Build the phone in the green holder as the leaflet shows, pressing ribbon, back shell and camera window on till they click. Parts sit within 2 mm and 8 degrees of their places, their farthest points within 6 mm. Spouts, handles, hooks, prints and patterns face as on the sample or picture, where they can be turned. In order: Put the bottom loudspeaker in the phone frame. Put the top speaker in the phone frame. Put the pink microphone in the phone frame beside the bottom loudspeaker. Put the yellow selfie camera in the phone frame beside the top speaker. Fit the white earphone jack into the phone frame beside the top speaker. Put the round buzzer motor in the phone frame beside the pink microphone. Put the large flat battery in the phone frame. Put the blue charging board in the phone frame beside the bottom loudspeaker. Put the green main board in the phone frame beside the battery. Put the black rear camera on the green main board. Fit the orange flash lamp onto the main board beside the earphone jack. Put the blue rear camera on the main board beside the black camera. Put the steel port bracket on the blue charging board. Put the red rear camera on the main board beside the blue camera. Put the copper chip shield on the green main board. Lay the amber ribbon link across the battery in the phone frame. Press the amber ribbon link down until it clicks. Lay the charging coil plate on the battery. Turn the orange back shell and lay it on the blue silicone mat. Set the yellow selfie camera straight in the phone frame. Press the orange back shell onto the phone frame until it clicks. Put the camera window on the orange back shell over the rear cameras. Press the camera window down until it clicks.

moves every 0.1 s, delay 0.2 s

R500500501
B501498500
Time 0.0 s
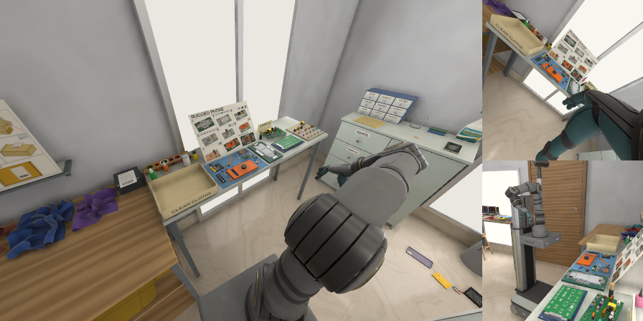C540 R575604341500600500455500589081t513490603i518589604m503590605e527550273

B503493501
B507484503
B511476505
B515468506
B519461508
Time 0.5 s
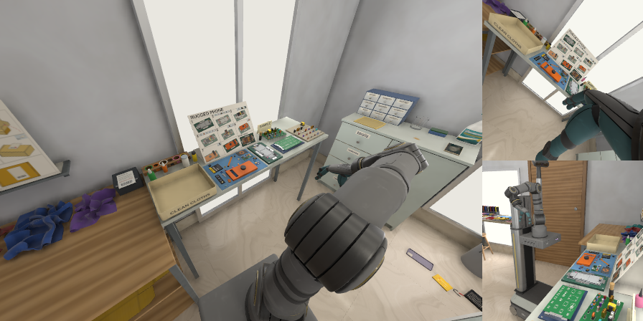C539 R578604343500600501455500589081t513490603i518589604m503590605e529551274

B522454509
B525448510
B527443511
B529438512
B531434513
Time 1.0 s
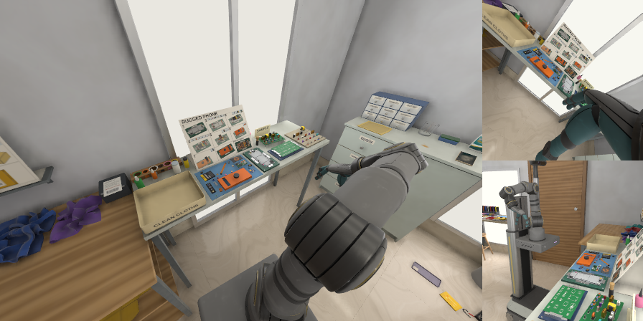C539 R577602344500600500454500589081t513490603i518589604m503590605e528549273

B532432513
B533431513
B533430513
B533430514
B532431514
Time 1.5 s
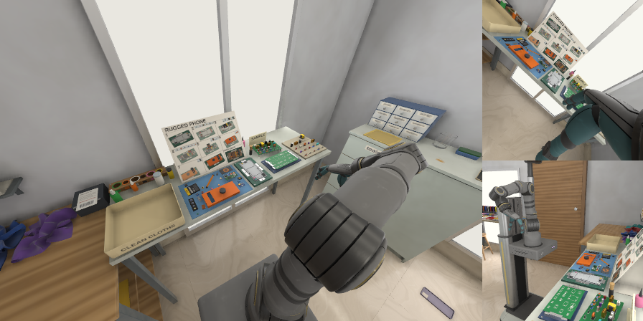C540 R576605345500600500455500589081t513490603i518589604m503590605e526551274

B531434513
B530437512
B528442511
B525447510
B522453509
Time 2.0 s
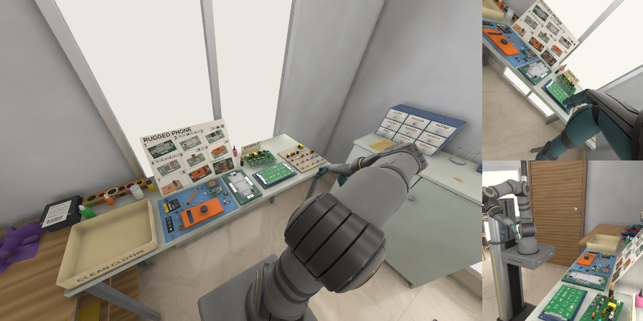C539 R579603349500600500454500589081t513490603i518589604m503590605e531550280

B519459508
B516467507
B512474505
B508482503
B504490502
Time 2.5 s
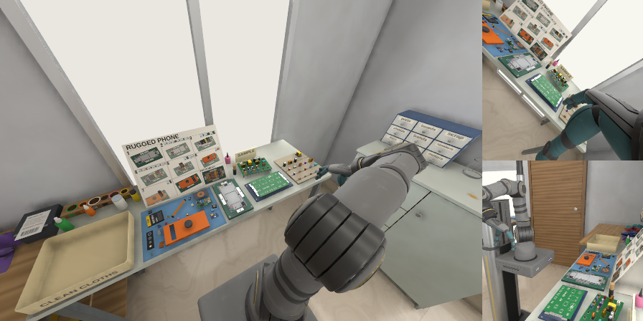C539 R577604344500600500455500589081t513490603i518589604m503590605e529551275

hold
hold
hold
hold
hold
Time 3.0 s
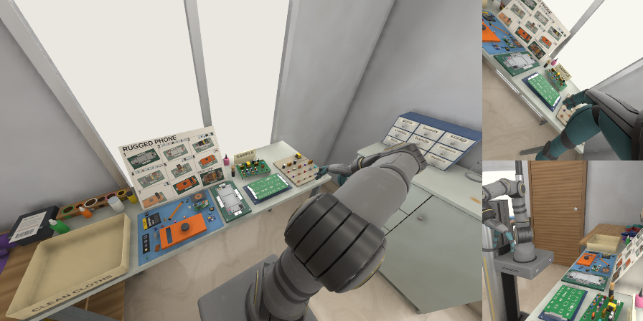C539 R575604340500600500455500589081t513490603i518589604m503590605e527551272

R500502501
R500507501e500507500
R500514501e500515500
R499523501e500523500
R499530501e500527500
R500534500e500528500
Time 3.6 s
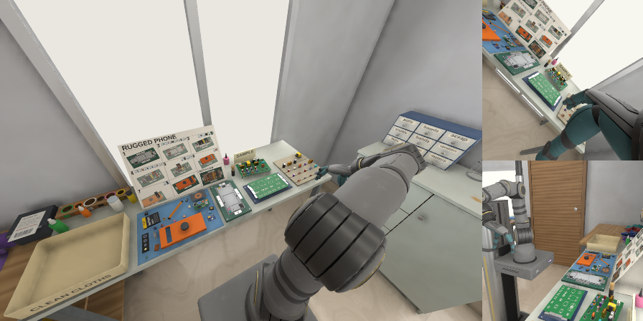C539 R575605341500600500455500589081t513490603i518589604m503590605e527551273

R500533501e500528500
R500531501e500528500
R500529501e500528500
R500527501e500528500
R500526501e500528500
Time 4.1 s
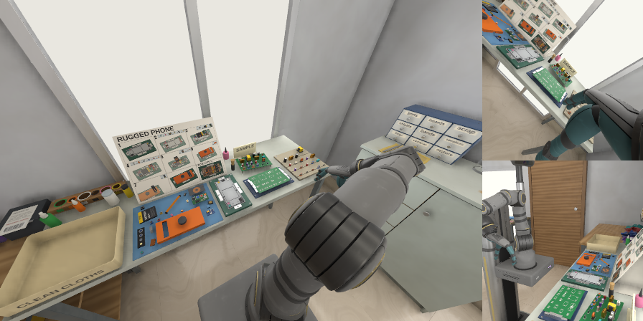C539 R576607342500600500454500589081t513490603i518589604m503590605e528552274

R500526501e500528500
R499527501e500528500
R499527501e500528500
R499527500e500528500
R500527500e500528500
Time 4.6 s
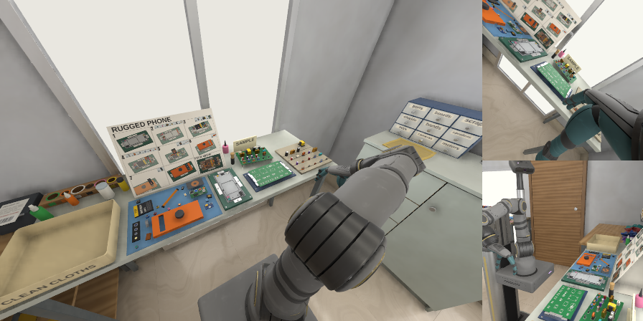C539 R575605345500600500454500589081t513490603i518589604m503590605e528549276

R500524500e500528499
R500518501e500525499
hold
hold
hold
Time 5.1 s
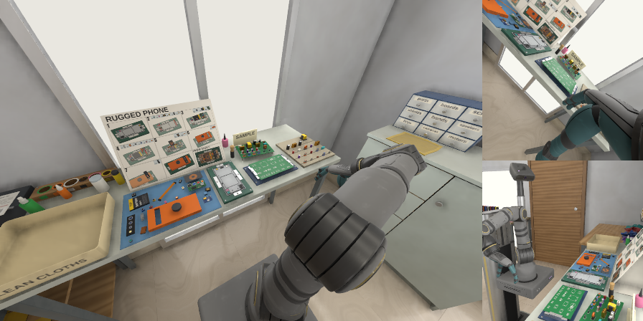C539 R573605344500600500455500589081t513490603i518589604m503590605e525550276

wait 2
Ri499500500m500492500
Ri497500500m500471494
Ri496500500m501453476
Ri496500500m502457464
Rm502475466
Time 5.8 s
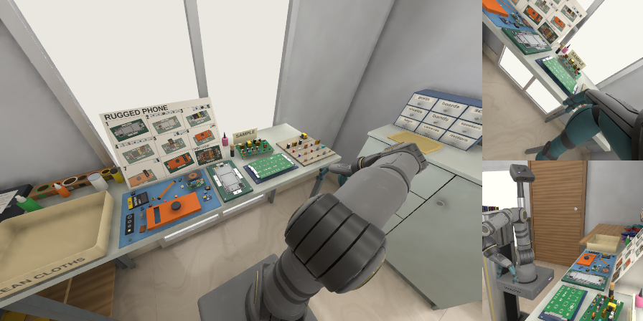C539 R578603341500600500454500589078t513490603i516589604m503572603e530550273

hold
hold
Rm500499495
R496500501500498500500t500503501i500496501
R486498503500493500500t500508501i500491498
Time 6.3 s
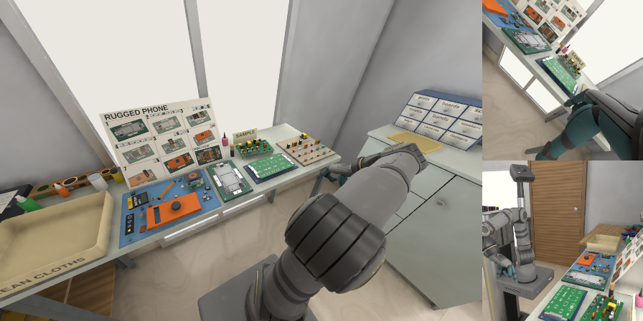C539 R578603341500600500454500589060t513490603i513588604m505537566e530550273

R471497505500488500500t500511497i500488492
R454496508500484500500t500512493i500490490
R440497509500483500500t500511487i500491487
R433498510500482500500t500510488i500490492
R429500510500482500500t501511492i501490496
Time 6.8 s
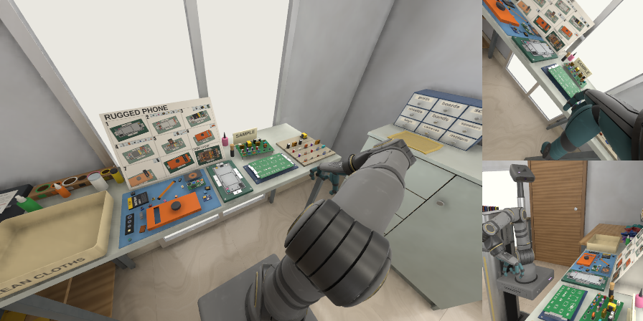C539 R566602343500600500442500581037t513504598i513572596m505536563e529550268

R429501510500482500500t501511497i501491499
R429502510500482500500t501509499i501495500
R429502510499482501500t500503500i500496500
R429503511499482501500t500501500i500498500
R429503511500481501500
